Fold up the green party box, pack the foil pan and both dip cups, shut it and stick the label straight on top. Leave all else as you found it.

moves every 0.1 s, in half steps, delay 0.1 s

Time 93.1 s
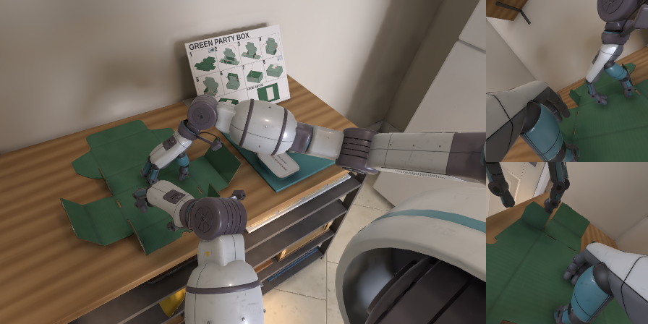C545 R461692415497600504410499456056t522520653i530596654m506596654e594646413 L464671368465592519579540453057t521481653i530404655m506403655e519683244

Ri499502500 L526526481515476525500e592508468
L521542498508484518500
Rt502503500 L517552508503490514500
Rt502503501i499501501 L515556511503492511500
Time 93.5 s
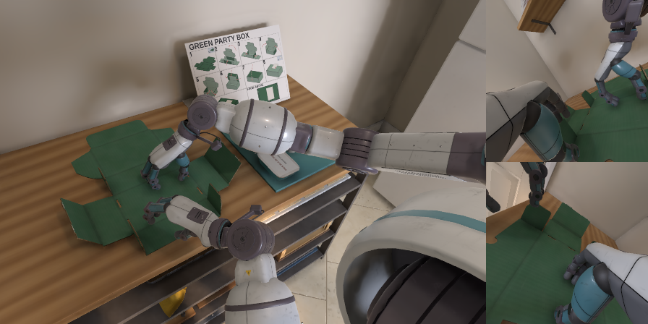C545 R461692415497600504410500456056t522520653i530597654m506596654e594646413 L469677364447582521576557470056t521481653i530404655m506403655e539685238

L513548509502494507500
L506536505502496504500
Rt501503500 L500526506e503500500
L496520504
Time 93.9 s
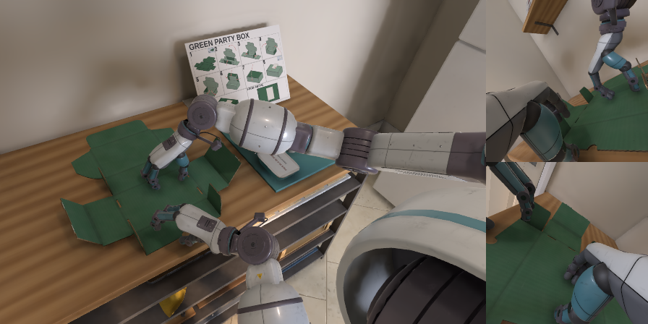C545 R461692415497600504410500456056t522520654i529597655m506596654e594646413 L472685366442579521574562474056t521481653i530404655m506403655e547685238

L496514504
hold
Ri501500500
Rt501502499 L496506502
Lt501503501
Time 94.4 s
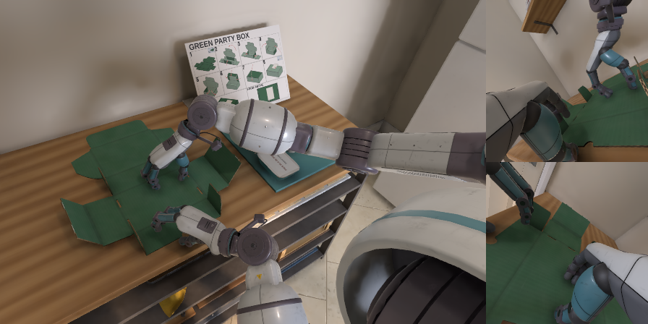C545 R461692415497600504410500456056t522520654i529597655m506596654e594646413 L472687366442579521574562474054t521478653i530404655m506403655e547685237

L490506507
Ri501499500 L482506516t501504501
L479506519
L485506516
